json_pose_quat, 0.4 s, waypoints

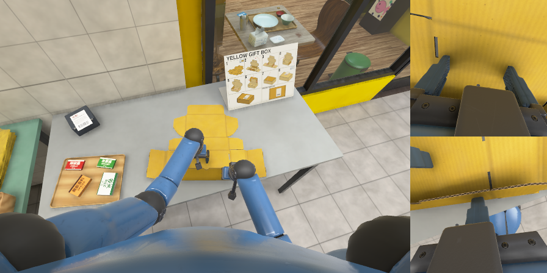R 397 -100 835, 26 14 -96, 0 -99 -14, 0. L 491 47 795, 1 0 -100, 1 -100 0, 94. Base. Camera 92 1 1684, 52 0 -86, 1 -100 0
{"right": {"position": [0.397, -0.100, 0.835], "rotation": [0.070, -0.989, 0.010, -0.130], "gripper": 0.000}, "left": {"position": [0.491, 0.047, 0.795], "rotation": [0.000, 1.000, 0.007, 0.003], "gripper": 0.094}, "base": [0.000, 0.000, 0.000]}

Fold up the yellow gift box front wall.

{"right": {"position": [0.425, -0.100, 0.817], "rotation": [0.070, -0.995, 0.008, -0.069]}, "left": {"position": [0.489, 0.048, 0.782], "rotation": [0.000, 1.000, 0.001, -0.001]}}
